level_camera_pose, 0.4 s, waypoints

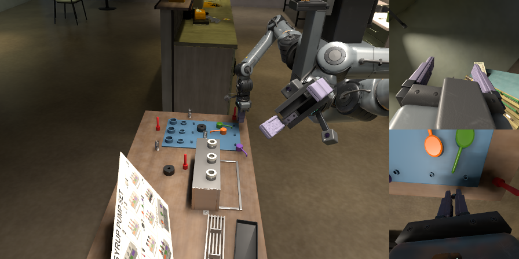R 281 895 1553, 0 100 0, -20 0 98, 12. L 168 258 476, -52 -22 -82, -58 80 16, 94. Base. Camera 1748, 2 53 85, 100 -3 0
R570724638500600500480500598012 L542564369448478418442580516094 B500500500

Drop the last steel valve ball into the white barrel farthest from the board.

R559714604500600500480500598009
